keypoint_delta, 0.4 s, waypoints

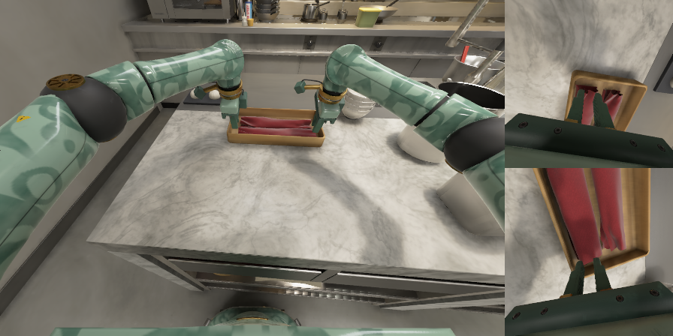R 214 347 491, 1 97 24, 8 -24 97, 18. L -59 343 507, 2 97 24, 7 -24 97, 18. Base. Head 0 49. Camera 417, 0 75 66, 100 0 0

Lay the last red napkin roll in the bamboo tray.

R492467447496501465496511467 L441467446498511469498501467 B500500500
